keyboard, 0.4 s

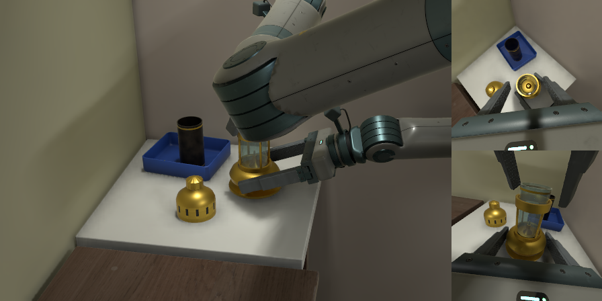R 24 646 1176, -92 35 21, 22 0 98, 99. L 31 531 1174, -29 89 34, 75 0 66, 91. Base. Camera 675, -2 45 89, 100 4 0

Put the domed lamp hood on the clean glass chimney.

R> x10 L> z5
